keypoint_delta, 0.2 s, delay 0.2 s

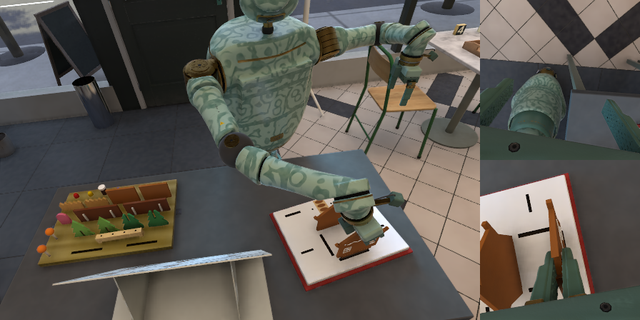R 278 644 384, 39 91 13, 30 1 -95, 7. L 551 564 913, 0 100 0, -4 0 -100, 110. Base. Camera 763, -5 69 73, 100 7 0

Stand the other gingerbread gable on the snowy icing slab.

R500504500502500494499500502 L499500500 B500500500
